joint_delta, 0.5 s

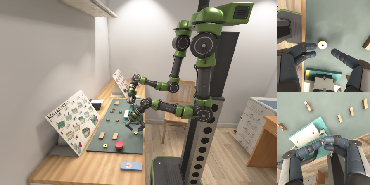R joints -4 -3 111 35 -86 123, 471 -128 962, 2 1 -100, -42 -91 -1, 4, tips 0 -13 129, 12 8 130, -12 7 131. L joints -15 -17 112 -17 -58 -153, 414 158 892, 0 0 -100, 99 13 0, 34, tips 0 26 129, 12 -25 131, -12 -25 131. Torso joints 750. Base. Camera 377 961 1510, 3 -93 -37, -100 -4 3

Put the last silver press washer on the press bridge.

R500496483501517488498t500500499i500500499m500500500 L510498462504541503499t500498500i500502499m500502499 B500500500
